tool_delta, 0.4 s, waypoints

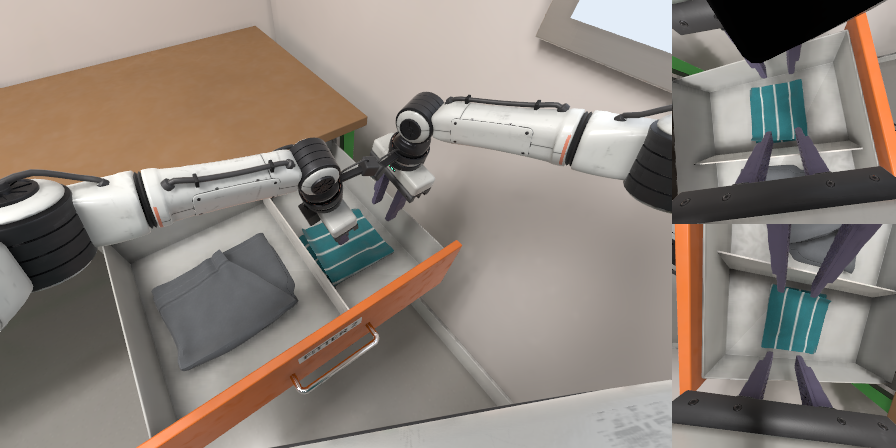R 110 540 460, -8 99 14, -54 -17 83, 41. L 1 538 395, 13 95 28, 53 18 -83, 41. Base. Head -9 53. Camera 1320, 0 80 61, 100 0 0

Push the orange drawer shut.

R501500468501501500518 L489505469498500500493 B500500500
